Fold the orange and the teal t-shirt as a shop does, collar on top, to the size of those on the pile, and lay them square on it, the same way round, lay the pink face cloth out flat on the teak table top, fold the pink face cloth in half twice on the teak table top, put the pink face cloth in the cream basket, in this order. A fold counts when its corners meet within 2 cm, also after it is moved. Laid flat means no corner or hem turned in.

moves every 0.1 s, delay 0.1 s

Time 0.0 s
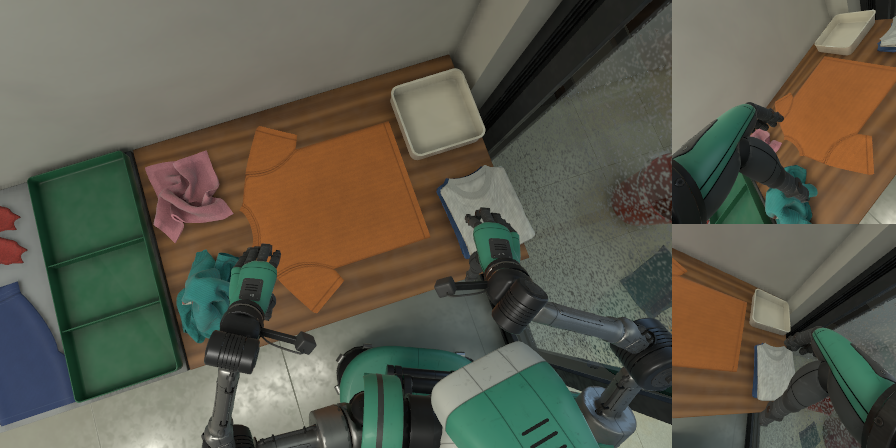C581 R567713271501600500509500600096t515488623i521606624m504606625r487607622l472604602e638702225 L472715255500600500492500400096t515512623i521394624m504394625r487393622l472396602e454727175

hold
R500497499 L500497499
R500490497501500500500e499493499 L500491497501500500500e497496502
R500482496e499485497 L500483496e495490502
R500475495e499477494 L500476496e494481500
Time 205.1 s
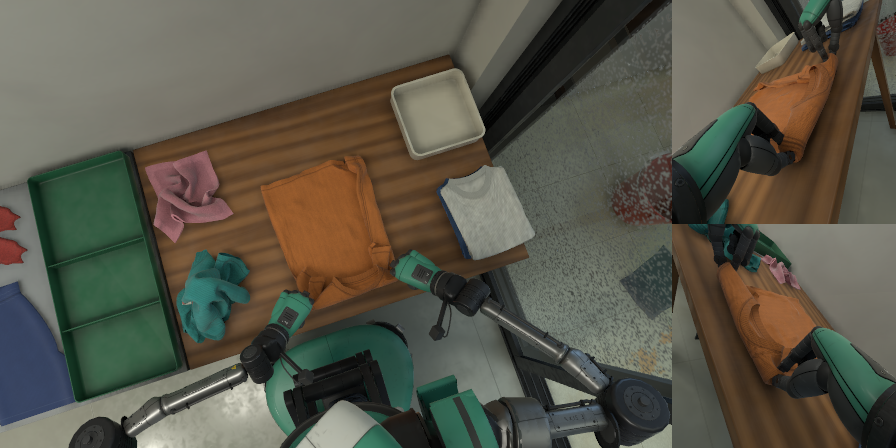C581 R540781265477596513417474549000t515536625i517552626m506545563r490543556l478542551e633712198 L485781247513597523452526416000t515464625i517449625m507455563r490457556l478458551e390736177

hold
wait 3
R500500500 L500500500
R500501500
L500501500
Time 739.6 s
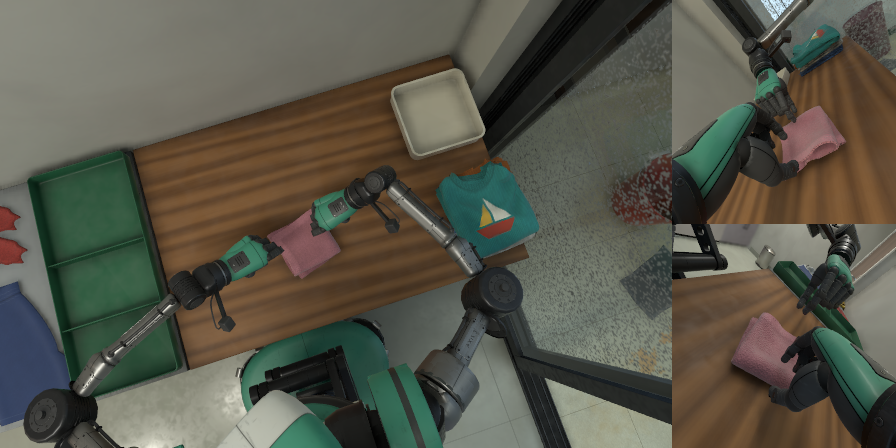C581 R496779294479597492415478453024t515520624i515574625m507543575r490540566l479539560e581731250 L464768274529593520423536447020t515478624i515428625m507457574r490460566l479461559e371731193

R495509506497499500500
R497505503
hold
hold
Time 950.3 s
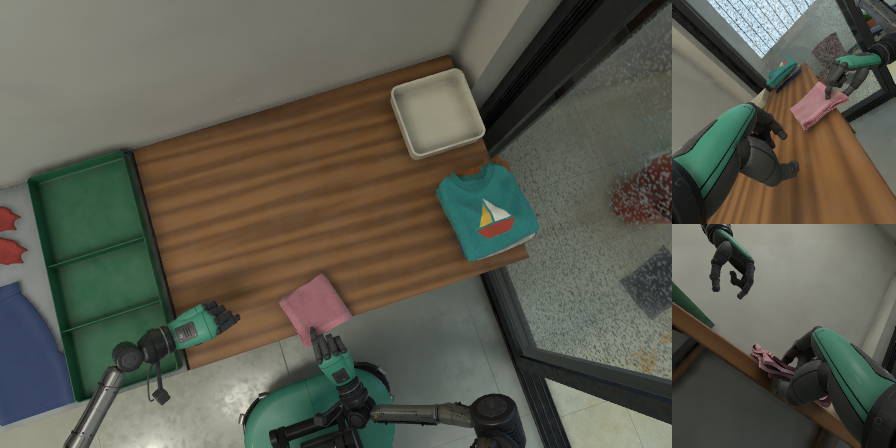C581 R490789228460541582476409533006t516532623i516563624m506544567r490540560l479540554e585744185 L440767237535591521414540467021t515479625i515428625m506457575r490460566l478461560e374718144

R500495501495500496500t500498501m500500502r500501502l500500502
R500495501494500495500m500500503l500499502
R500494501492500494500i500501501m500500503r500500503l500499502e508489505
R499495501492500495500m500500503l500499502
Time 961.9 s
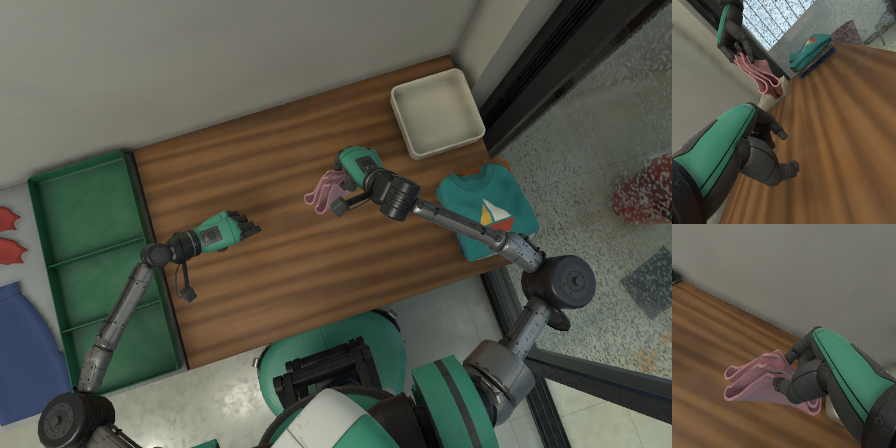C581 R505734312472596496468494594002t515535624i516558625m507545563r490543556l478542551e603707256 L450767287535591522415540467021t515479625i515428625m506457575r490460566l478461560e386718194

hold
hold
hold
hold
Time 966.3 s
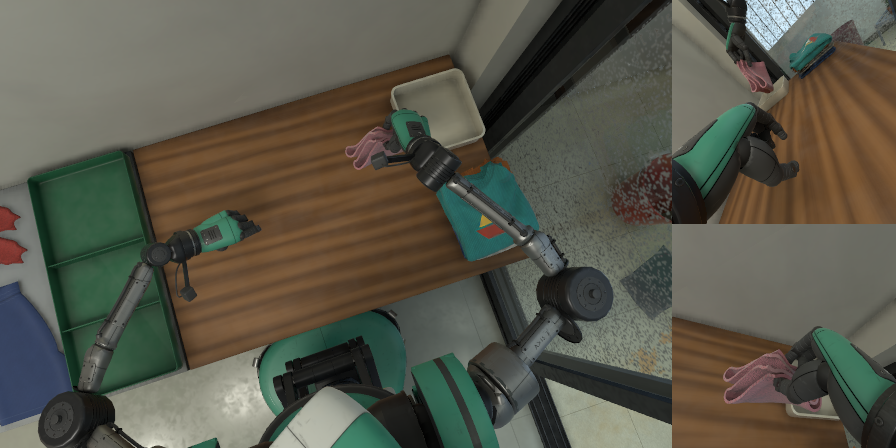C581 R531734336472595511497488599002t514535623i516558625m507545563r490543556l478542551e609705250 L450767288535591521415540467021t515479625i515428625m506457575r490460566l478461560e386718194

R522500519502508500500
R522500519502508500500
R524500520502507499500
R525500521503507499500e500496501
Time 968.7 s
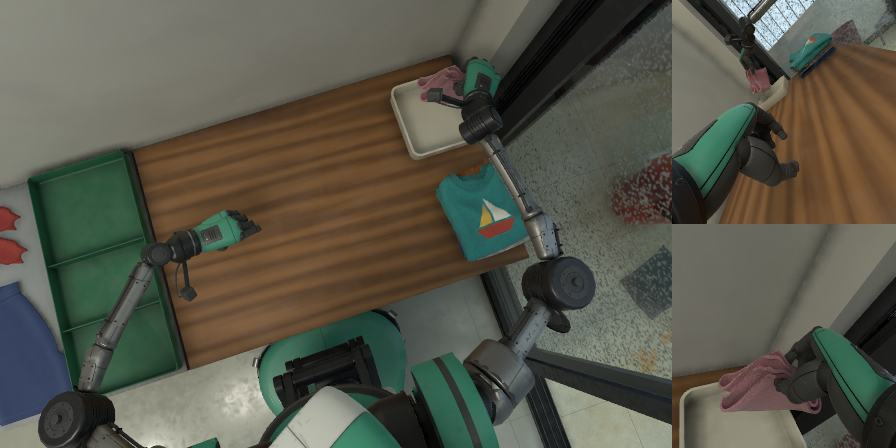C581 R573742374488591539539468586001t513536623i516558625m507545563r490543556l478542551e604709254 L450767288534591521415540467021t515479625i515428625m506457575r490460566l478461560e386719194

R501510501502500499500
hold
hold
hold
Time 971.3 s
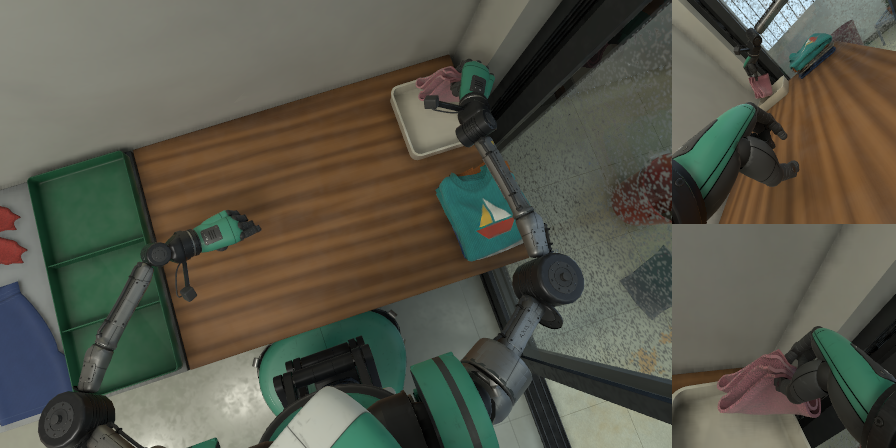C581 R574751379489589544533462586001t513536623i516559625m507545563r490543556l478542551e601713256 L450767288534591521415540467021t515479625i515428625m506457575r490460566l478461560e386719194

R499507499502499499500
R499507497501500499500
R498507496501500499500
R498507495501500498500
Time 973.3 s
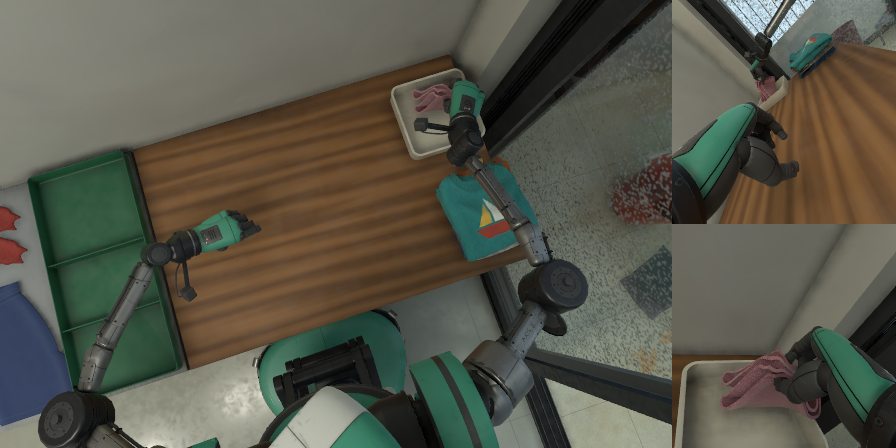C581 R571760373492588546530458585001t514536623i516559625m507545563r490543556l478542551e604715253 L450767288534591521415540467021t515479625i515428625m506457575r490460566l478461560e386719194

R497495502499498496500
R496495502499498496500
R496494503499498496500
R496494504499498496500
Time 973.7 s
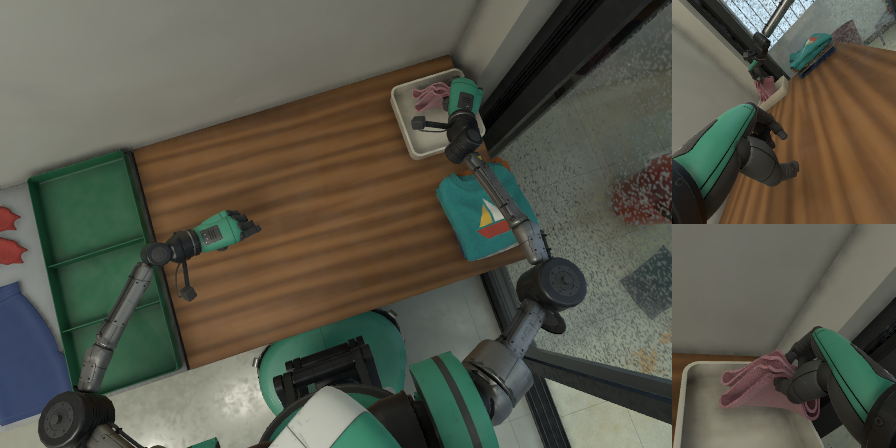C581 R570758373495589545526457587001t514536623i516559625m507545563r490543556l478542551e603715254 L450767288534591521415540467021t515479625i515428625m506457575r490460566l478461560e386719194

R495494504499498495500
R494495504499498495500
R493495505499497494500
R494497505498497494500
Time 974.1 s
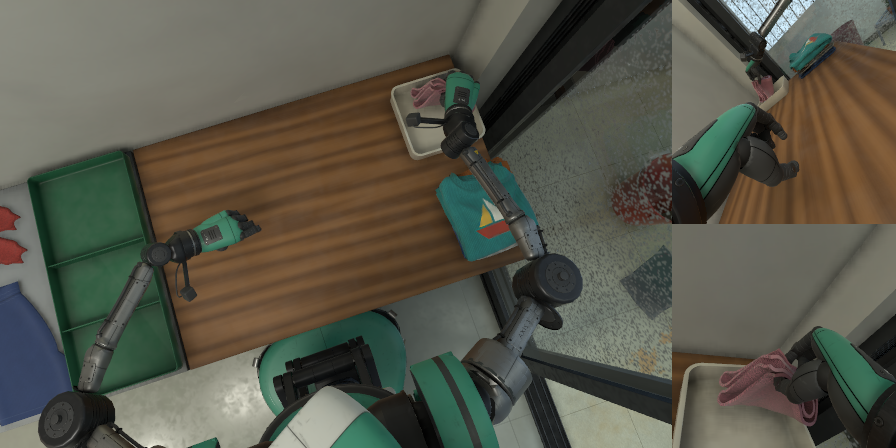C581 R568756375500590544521457588001t514536623i516559625m507545563r490543556l478542551e601714256 L450767288534591521415540467021t515479625i515428625m506457575r490460566l478461560e386719194

R493498505499497494500
R493499505499497494500
R492500505500497494500
R492499506500497495500
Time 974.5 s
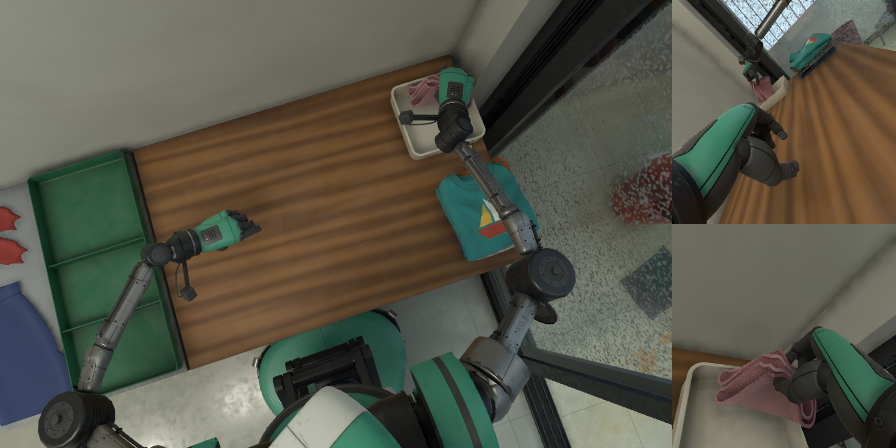C581 R566756377506590542514457589001t514536623i516559625m507545563r490543556l478542551e598714258 L450767288534591521415540467021t515479625i515428625m506457575r490460566l478461560e386719194

R492501505500497496500
R492500505499497496500
R492501504499497496500
R493500504500498496500
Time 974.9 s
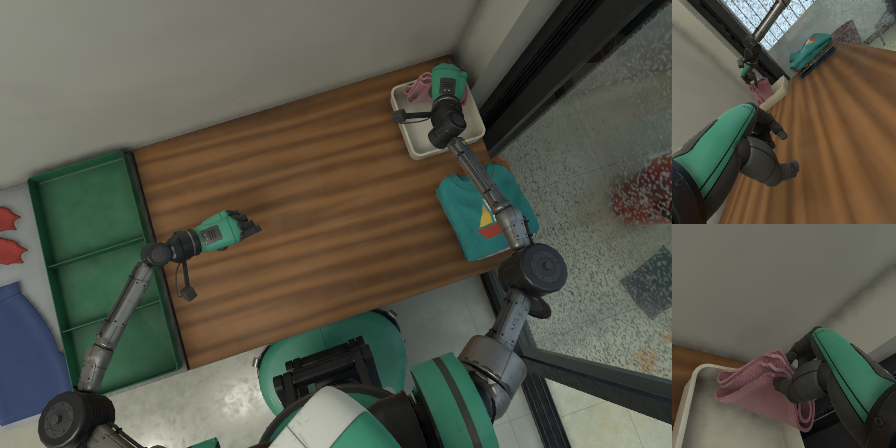C581 R563756379510590542507457590001t515536623i516559625m507545563r490543556l478542551e595715261 L450767288534591521415540467021t515479625i515428625m506457575r490460566l478461560e386719194

R494502503500498497500
R495501503500498497500
hold
hold
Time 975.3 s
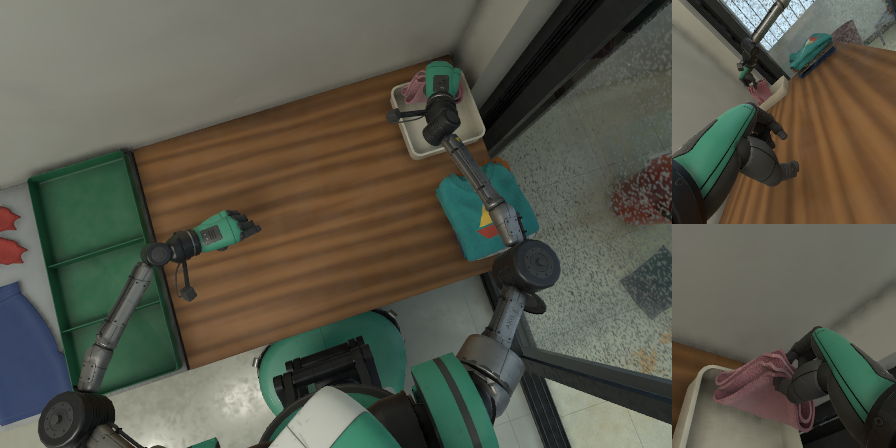C581 R561756381513590542502458591001t515536623i516559625m507545563r490543556l478542551e592715262 L450767288534591521415540467021t515479625i515428625m506457575r490460566l478461560e386719194

hold
hold
R500500500
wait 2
R500498499
R500496499500499499500
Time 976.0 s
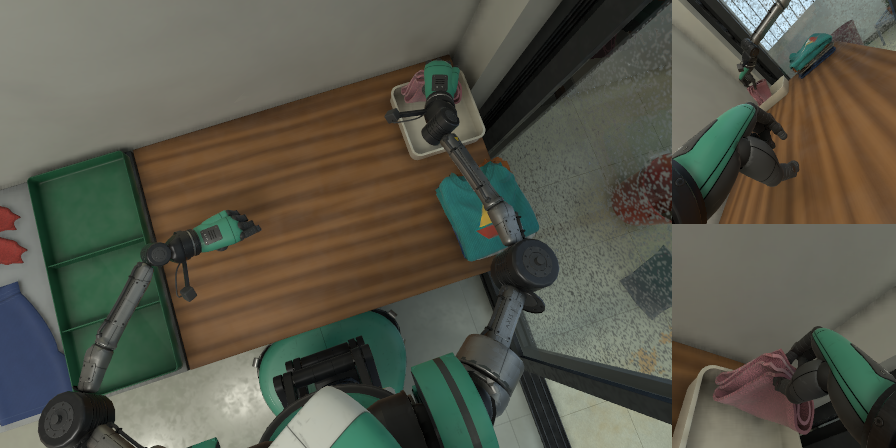C581 R560756381513590542502457590001t515536623i516559625m507545563r490543556l478542551e592715262 L450767288535591521415540467021t515479625i515428625m506457575r490460566l478461560e386719194

R501495500500498499500
R501495500501497498500
R502495500501496498500
R501495500501496498500
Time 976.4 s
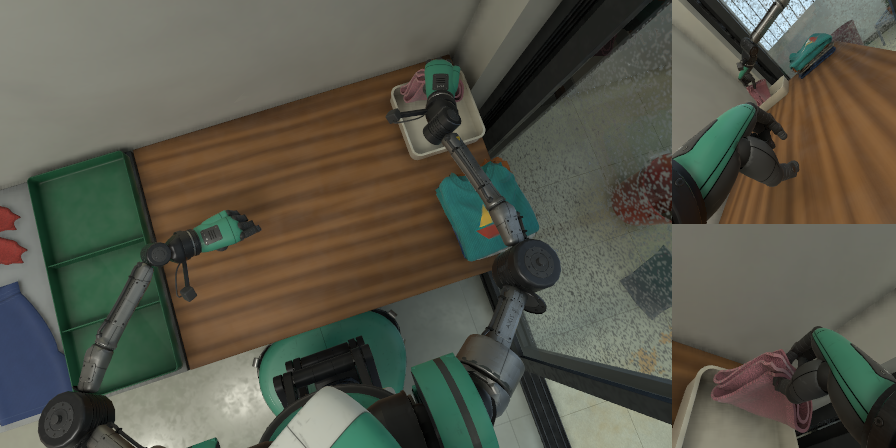C581 R561755381514589542499457590001t515535623i516559625m507545563r490543556l478542551e593714262 L450767288535591521415540467021t515479625i515428625m506457575r490460566l478461560e386719194

R501495500501496498500
R501496500501496497500
R501496500500495497500
R501497500500495497500
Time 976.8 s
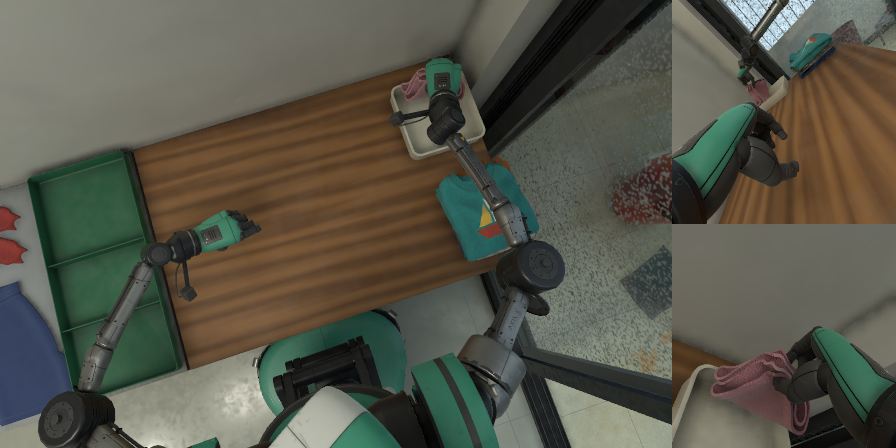C581 R561753381514588544493456590001t515535623i516559625m507545563r490543556l478542551e594714261 L450767288535591521415540467021t515479625i515428625m506457575r490460566l478461560e386719194

R501499499501495497500
R501500499501496498500
R501502498501497499500
R502503498501498500500
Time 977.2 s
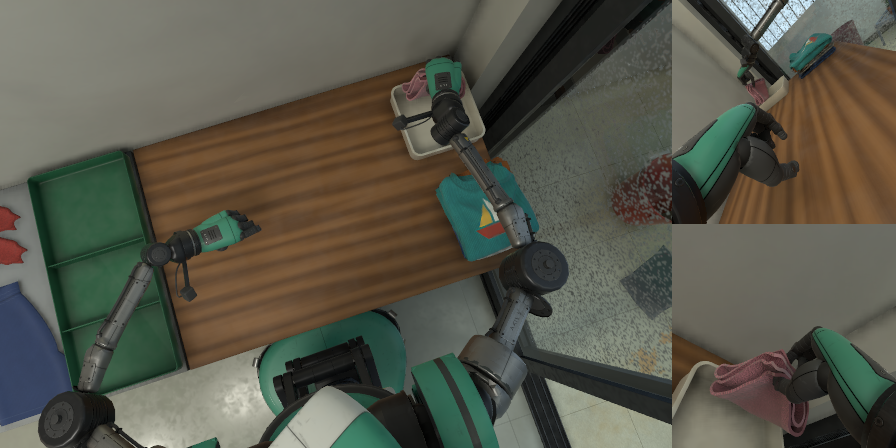C581 R561753381515588546485456588001t516535623i516559625m507545563r490543556l478542551e595713261 L450767288535591521415540467021t515479625i515428625m506457575r490460566l478461560e386719194

R501505498501498500500
R501505498501498501500
R501505497501500501500
R502505497501502501500
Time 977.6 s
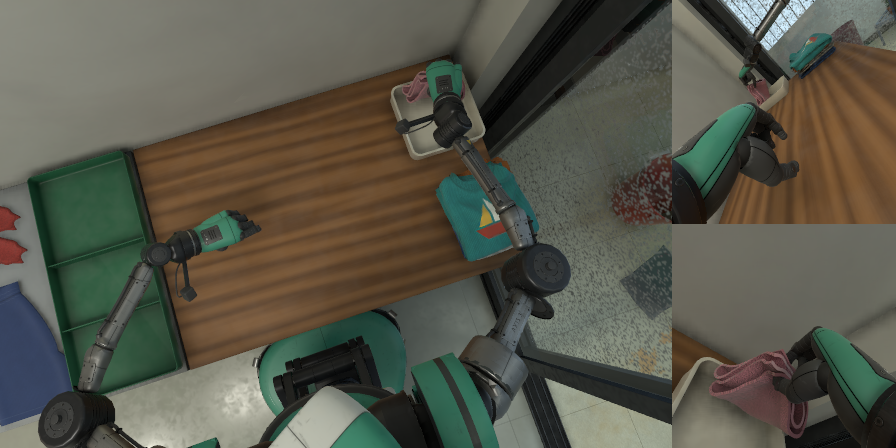C581 R562755381513587548483455587001t516536623i516559625m507545563r490543556l478542551e596713260 L450767288535591521415540467021t515479625i515428625m506457575r490460566l478461560e386719194

R502505496500503501500
R501504495500503501500
R501504495500502501500
R502504495500502501500
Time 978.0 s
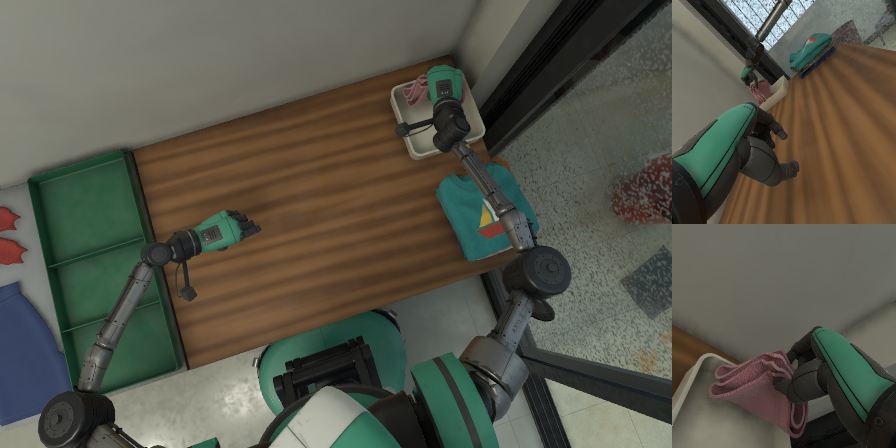C581 R562757379513587547486454588001t516536623i516559625m507545563r490543556l478542551e597715259 L450767288535591521415540467021t515479625i515428625m506457575r490460566l478461560e386719194

R502504495500502501500
R501503495500502501500
R500502497
R500501499
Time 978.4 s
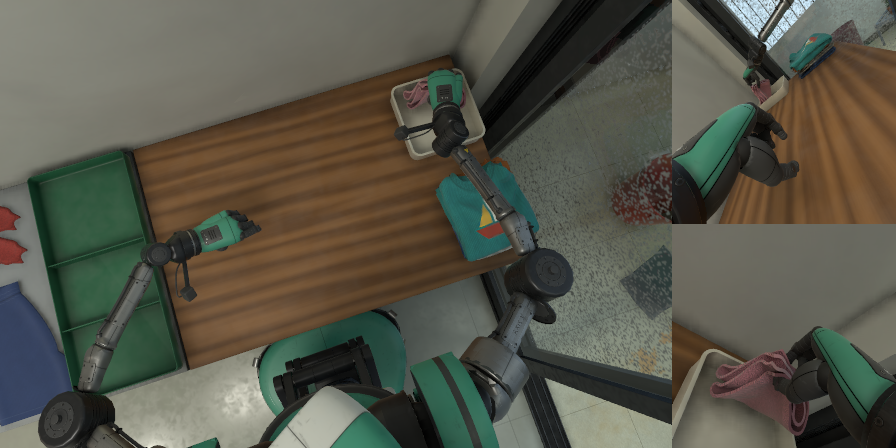C581 R563759377513587547489454588001t515536623i516559625m507545563r490543556l478542551e598715258 L450767288535591521415540467021t515479625i515428625m506457575r490460566l478461560e386719194

hold
hold
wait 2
R500500498500501500500
R501500496500502501500
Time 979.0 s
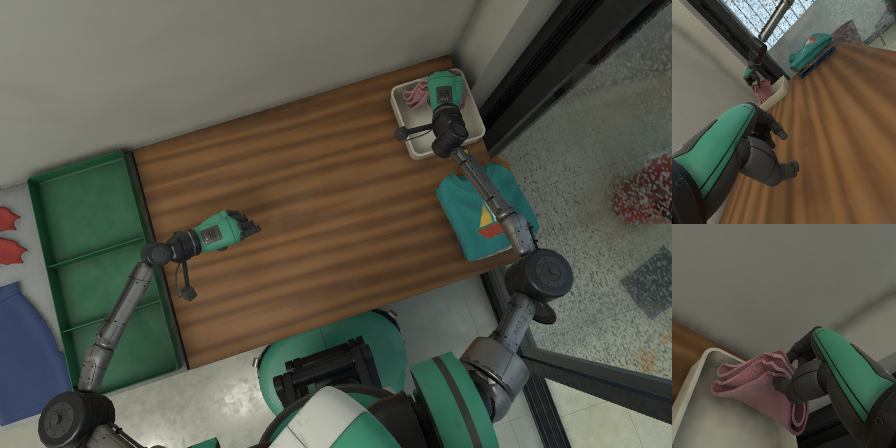C581 R563759377513587547489454588001t515536623i516559625m507545563r490543556l478542551e598716258 L450767288535591521415540467021t515479625i515428625m506457575r490460566l478461560e386719194

R502501494500502502500
R502501494500502503500
R503502493501503503500
R503503492501503503500e506497496
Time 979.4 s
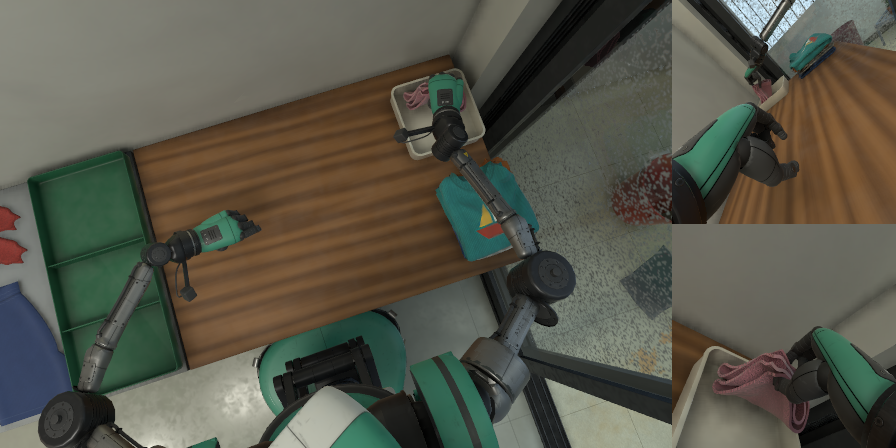C581 R563760375512588546493454589001t515536623i516559625m507545563r490543556l478542551e600716256 L450767288535591521415540467021t515479625i515428625m506457575r490460566l478461560e386719194

R503503491500503503500
R502503491500503504500
R503504491500504504500
R503505491501504504500
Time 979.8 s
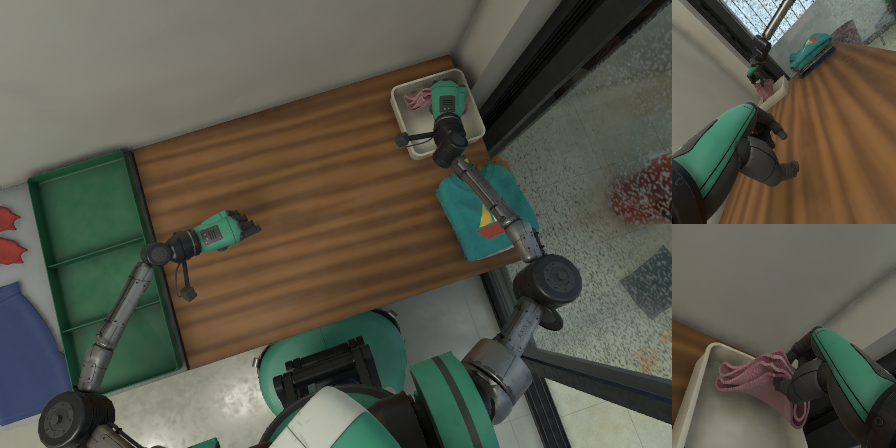C581 R564761372510588546499453588001t515536623i516559625m507545563r490543556l478542551e602715255 L450767288535591521415540467021t515479625i515428625m506457575r490460566l478461560e386719194

R503505490501504504500
R503506490501503504500
R503506491501503503500
R502506491501503503500
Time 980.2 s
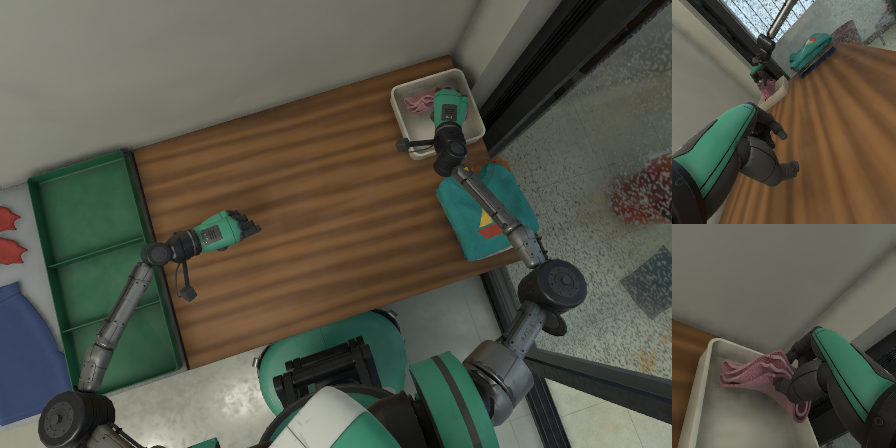C581 R565763368508588547506453588001t514536623i516559625m507545563r490543556l478542551e604716252 L450767288535591521415540467021t515479625i515428625m506457575r490460566l478461560e386719194

R502506491501504503500
R502506492501503503500
R502506493501503503500
R501505494501503503500
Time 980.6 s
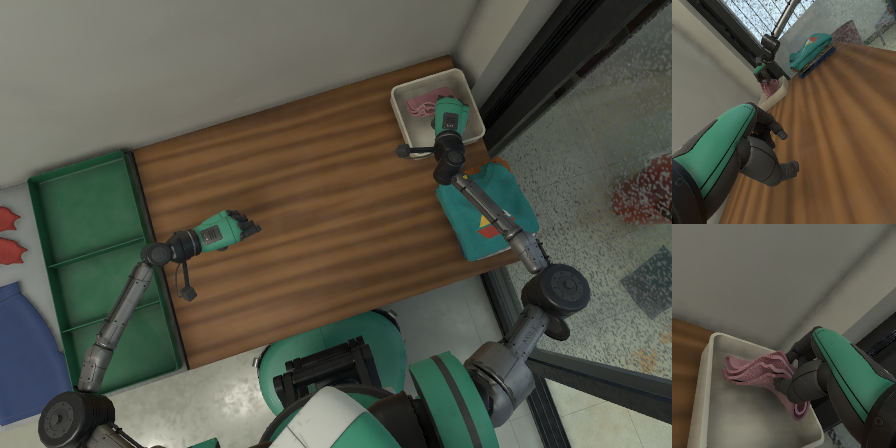C581 R566766365506588548512452587001t514536623i516559625m507545563r490543556l478542551e606716250 L450767288535591521415540467021t515479625i515428625m506457575r490460566l478461560e386719194

R501504494
R501503496501502502500
R501502497
hold
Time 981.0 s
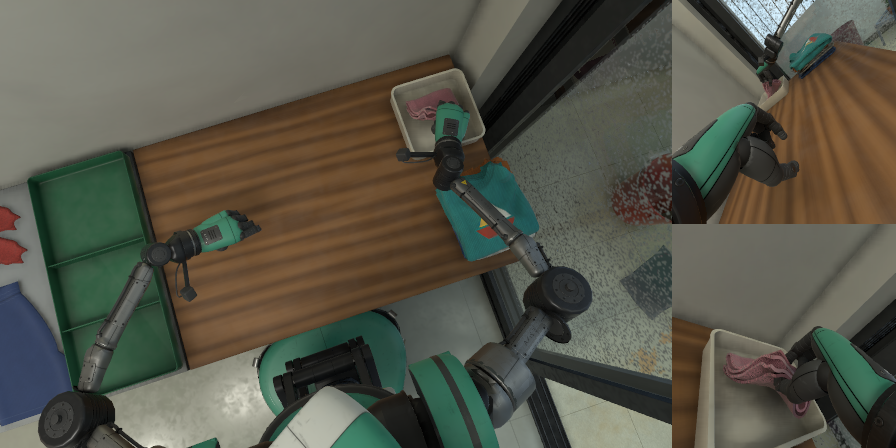C581 R567768363505587549517451586001t514536623i516559625m507545563r490543556l478542551e607717249 L450767288535591521415540467021t515479625i515428625m506457575r490460566l478461560e386719194

hold
hold
R500499500501500500500
R500499499502501500500
R500500498503501500500
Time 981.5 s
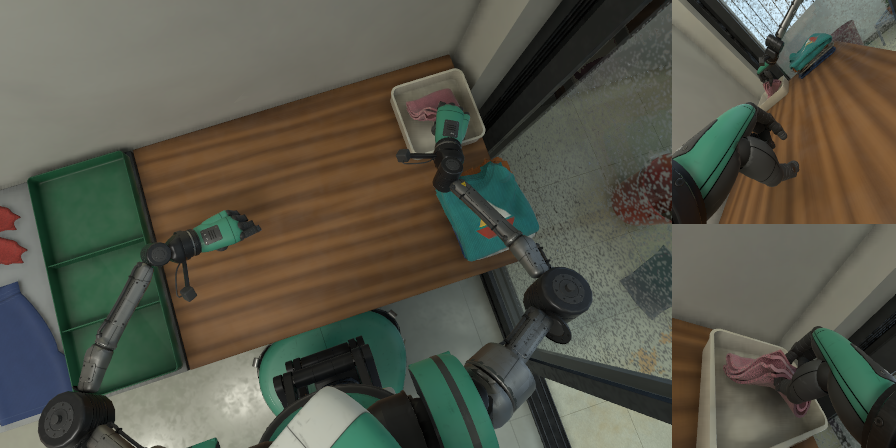C581 R567768362504587550518451585001t514536623i516559625m507545563r490543556l478542551e607717249 L450767288535591521415540467021t515479625i515428625m506457575r490460566l478461560e386719194

R500500498504502500500
R500501498504502499500
R500501497505502500500
R500501497506502500500
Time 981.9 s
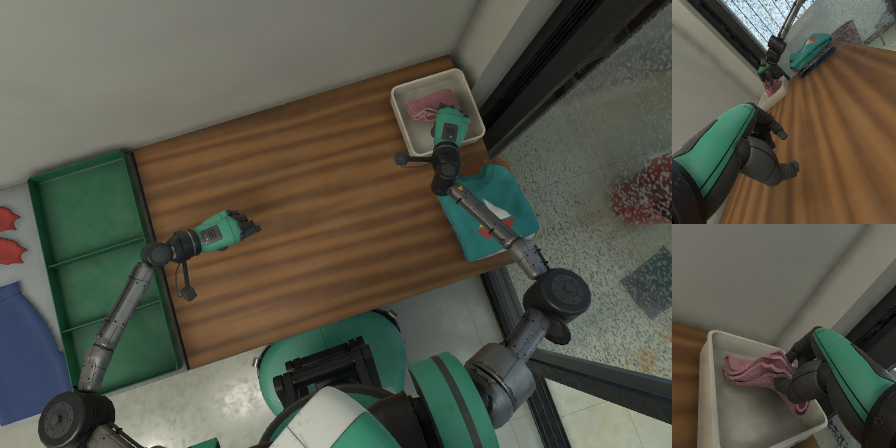C581 R567768362506584554519446582001t514536623i516559625m507545563r490543556l478542551e607718248 L450767288534591521415540467021t515479625i515428625m506457575r490460566l478461560e386719194

R500501497506503500500
R499501496506503500500
R499501496506503500500
R500502496506503499500
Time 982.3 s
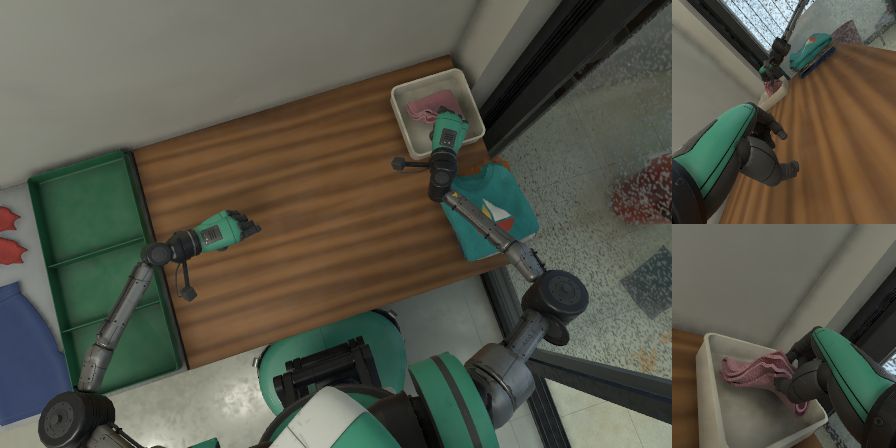C581 R567769360508580560522440577001t514536623i516559625m507545563r490543556l478542551e607720247 L450767288535591521415540467021t515479625i515428625m506457575r490460566l478461560e386719194

R500501496505503499500
R500502496504503499500
R500503496503503499500
R500505496502504499500
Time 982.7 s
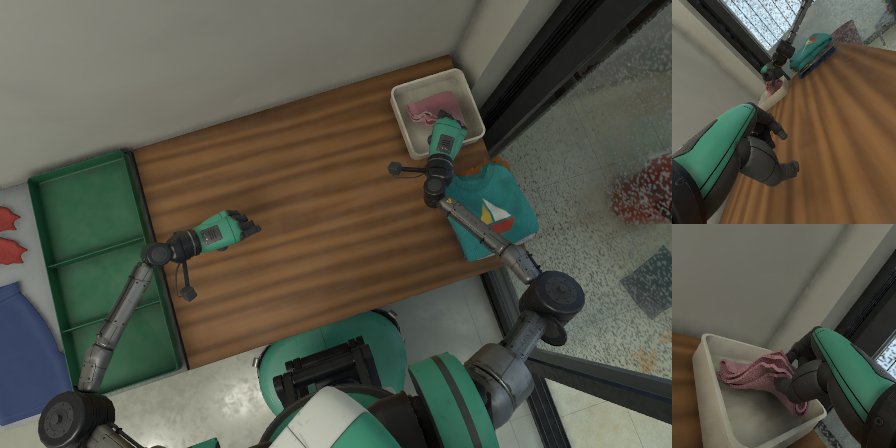C581 R567769359512575565525435572001t514536623i516559625m507545563r490543556l478542551e606722247 L450767288535591521415540467021t515479625i515428625m506457575r490460566l478461560e386719194

R500505496502503499500
R500506496502503499500
R501505496502503498500
R500505496
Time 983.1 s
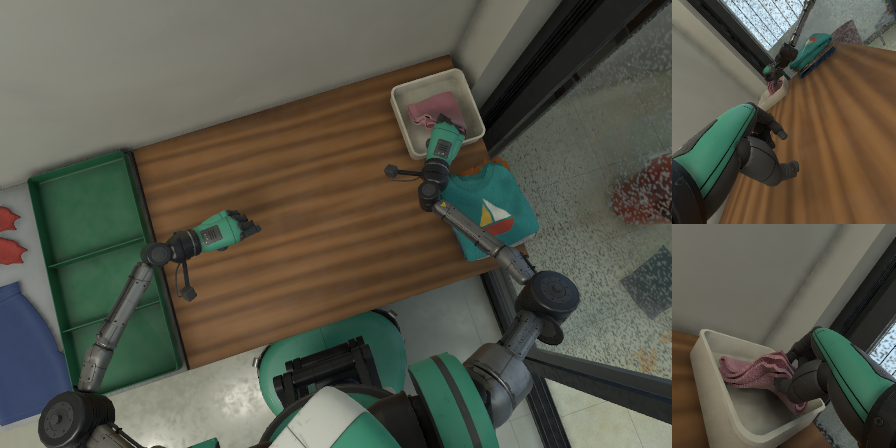C581 R567772358516574566527433569001t514536623i516559625m507545563r490543556l478542551e605724247 L450767288535591521415540467021t515479625i515428625m506457575r490460566l478461560e386719194

R500503497501502499500
R500502498
hold
hold
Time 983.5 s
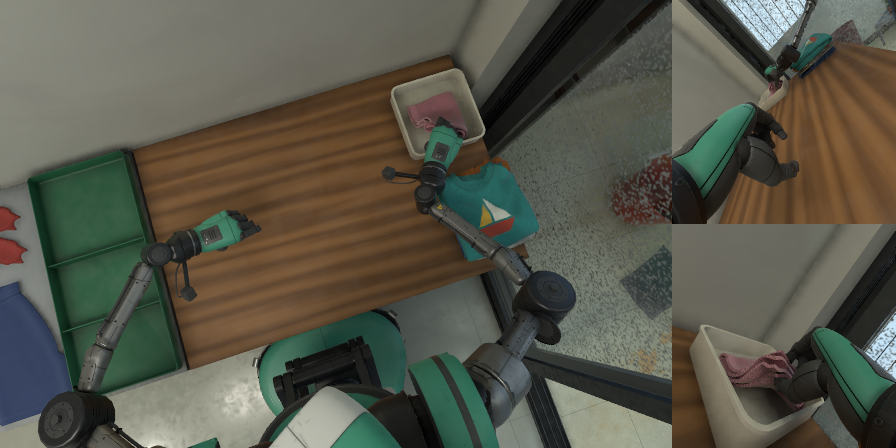C581 R567773357518573566528432567001t514536623i516559625m507545563r490543556l478542551e604725247 L450767288535591521415540467021t515479625i515428625m506457575r490460566l478461560e386719194

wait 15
R500500500
Rt502501500i501497499m500500502r500500501l500499501
Rt502491501i500508500m500500504r500498506l501499503
Rt501482501i499516500m500500507r500498505l501497506
Rt501482501i499517500m499499509r500498508l500498505
Ri499512500l500499503
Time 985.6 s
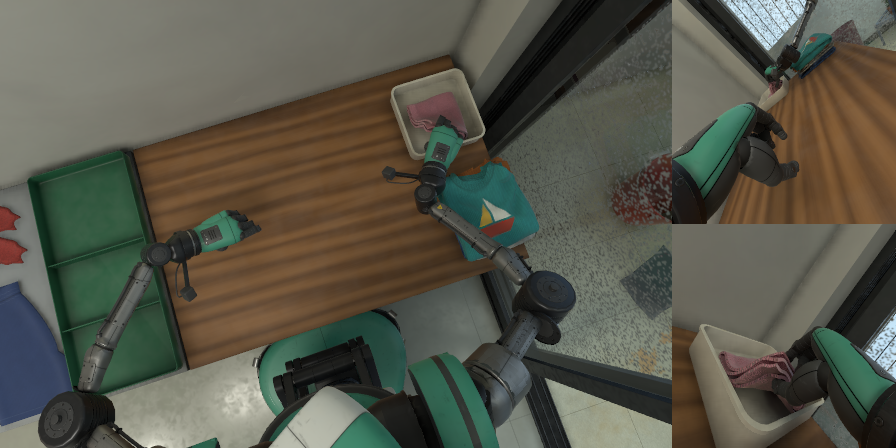C581 R567773357518573566528432567013t515528624i516566625m507545567r490541560l479540554e604725247 L450767288535591521415540467021t515479625i515428625m506457575r490460566l478461560e386719194

Rt500495500i500505500m500499504r500500504l500500502
Rt500499500i500501500
Rl501500502
R500499499
Rl500500502
R500499499l500500501
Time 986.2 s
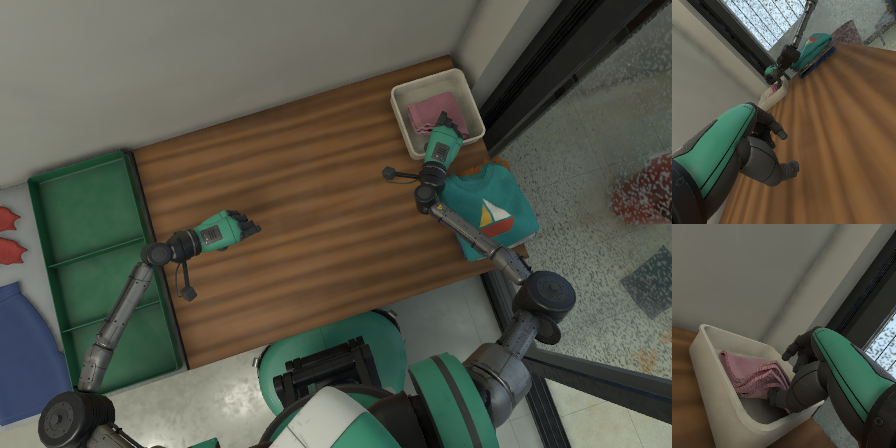C581 R567773357518573566528432567030t515516625i515578625m507543574r490540566l479539559e604725247 L450767288535591521415540467021t515479625i515428625m506457575r490460566l478461560e386719194

R500499499
hold
R500498499
hold
R500499499
hold
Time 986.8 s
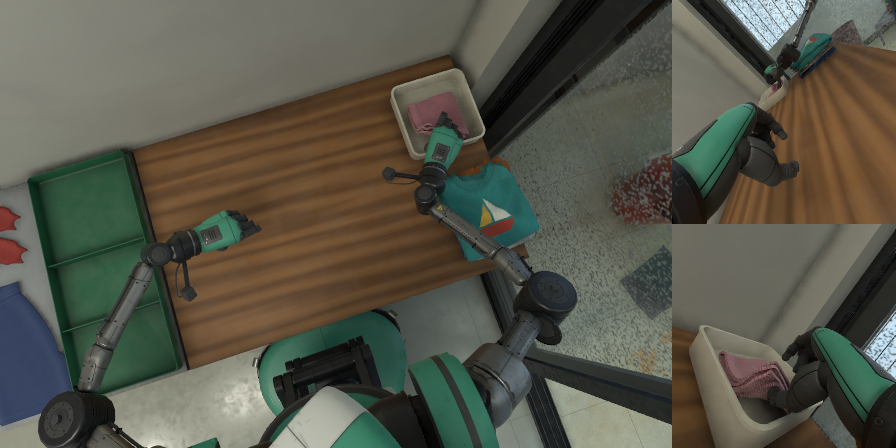C581 R567772356518573566528431567030t515516625i515578625m507543574r490540566l479539560e605725247 L450767288535591521415540467021t515479625i515428625m506457575r490460566l478461560e386719194

R500499499
hold
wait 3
R499498498499500500500
R498495495498500501500
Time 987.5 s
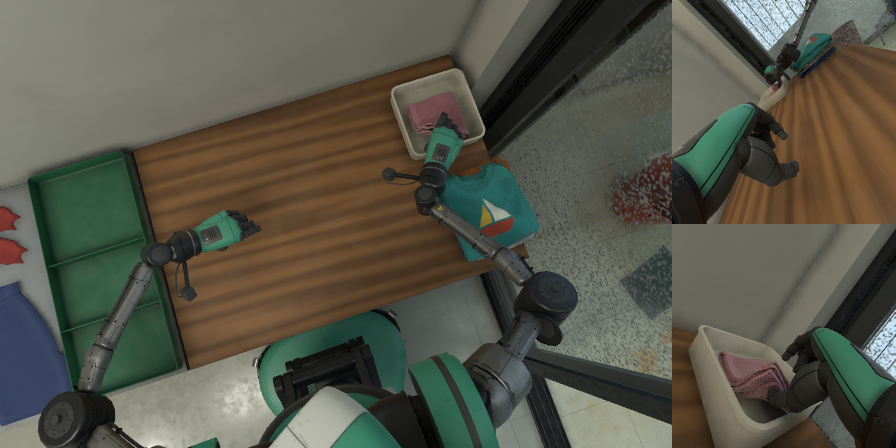C581 R567772356518573566528431567030t515516625i515578625m507543574r490540566l479539560e605725247 L450767288535591521415540467021t515479625i515428625m506457575r490460566l478461560e386719194

R497493493498500501500
R498492492497501500500
R498491493497501500500
R497489494496501501500
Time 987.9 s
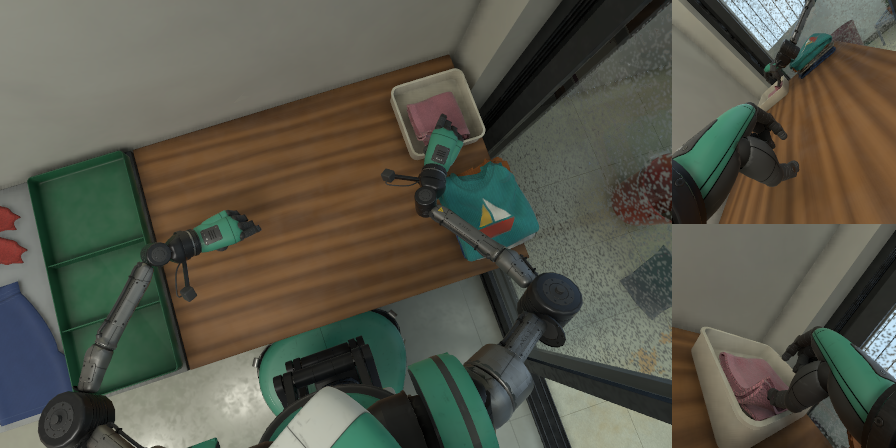C581 R566770353518575564528434569029t515516625i515578625m507543574r490540566l479539560e606723246 L450767288535591521415540467021t515479625i515428625m506457575r490460566l478461560e386719194

R497488494495501501500
R498487494494501501500
R499486495494501502500
R499486496494500502500
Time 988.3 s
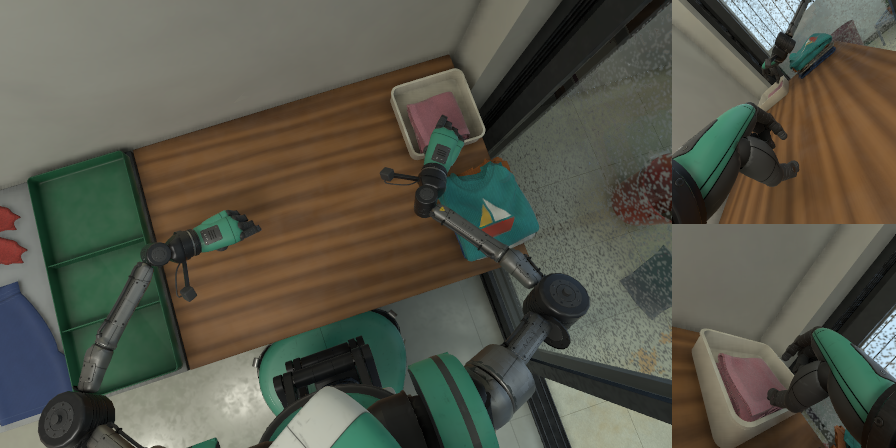C581 R565766351518579559530439573029t515516625i515578625m507543574r490540566l479539560e608720246 L450767288535591521415540467021t515479625i515428625m506457575r490460566l478461560e386719194

R499487498493500502500
R499487499493501502500
R500487500494501502500
R501489500494500501500
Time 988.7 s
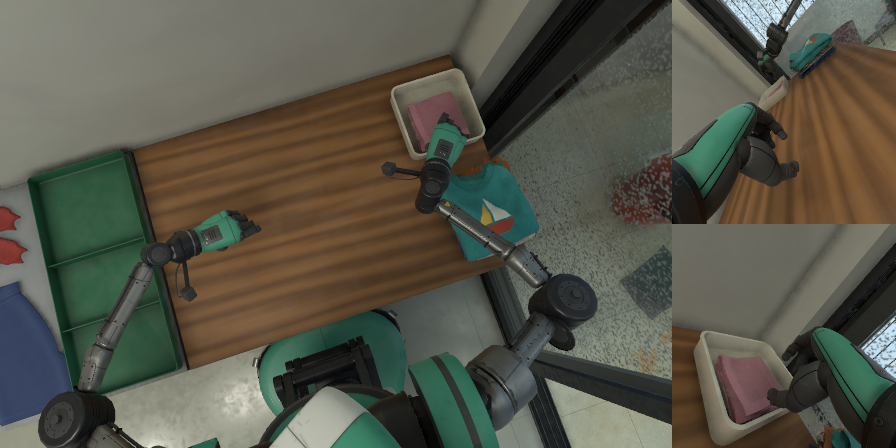C581 R565761349515584551532446578029t515516625i515578625m507543574r490540566l479539560e609717246 L450767288535591521415540467021t515479625i515428625m506457575r490460566l478461560e386719194

R501490501495500501500
R500490501495500501500
R499492500496500502500
R500493500497500501500
